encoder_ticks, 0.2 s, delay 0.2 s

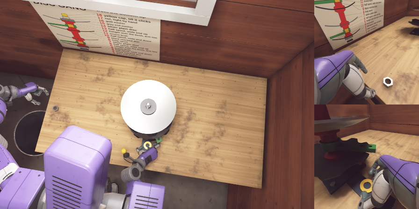R joints 0 12 -30 121 -49 -68 117, 348 -130 15, 52 25 -82, 43 -90 -1, 31, tips 16 15 107, 16 78 108, 6 44 74, -10 40 66. L joints 80 59 -74 37 141 -66 -66, 491 450 66, -19 -37 -91, -89 46 0, 30, tips 15 -15 125, 15 -78 125, 6 -43 75, -10 -41 66. Torso joints 392. Base. Camera 219 -202 1349, 25 4 -97, 17 -99 0
2054,2183,1708,3430,1490,1279,3384,31,16,15,107,16,78,108,6,44,74,-10,40,66,2960,2721,1206,2473,3658,1296,1294,30,15,-15,125,15,-78,125,6,-43,75,-10,-41,66,392,0,0,2048

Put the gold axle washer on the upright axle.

2075,2191,1698,3388,1491,1287,3414,23,16,20,106,17,72,108,6,43,75,-10,40,67,2959,2718,1206,2467,3658,1294,1292,30,15,-15,125,15,-78,125,6,-44,75,-10,-41,66,392,0,0,2048
